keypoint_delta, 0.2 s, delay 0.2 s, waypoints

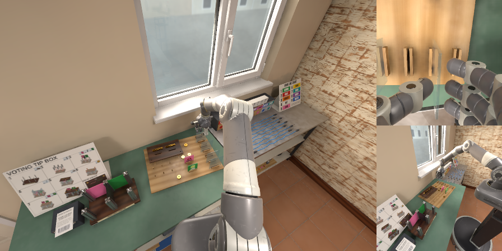R 106 834 785, -4 99 11, -34 -12 93, 14, tips 0 -20 175, 30 18 178, 0 18 178, -30 18 178. Base. Camera 962, 0 70 71, 100 0 0

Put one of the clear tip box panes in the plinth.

R500500501497499506502501490t500504500i500495500m500496500r500495500 B500500500
